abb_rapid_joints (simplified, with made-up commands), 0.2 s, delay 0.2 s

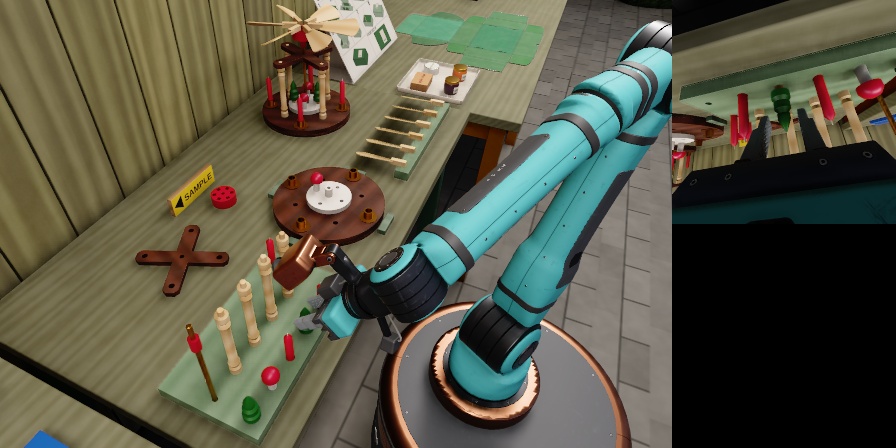R joints -78 -24 136 -50 55 87, 281 363 82, 68 20 -71, -28 96 0, 38. Camera -76 694 742, 49 -54 -68, -75 -67 0
MoveAbsJ [-77.8,-24.0,135.8,-49.6,54.9,86.6], v10, fine, tool0;
g_MoveTo 37.6;

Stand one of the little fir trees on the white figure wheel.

MoveAbsJ [-77.7,-23.3,137.6,-50.9,53.1,88.9], v40, fine, tool0;
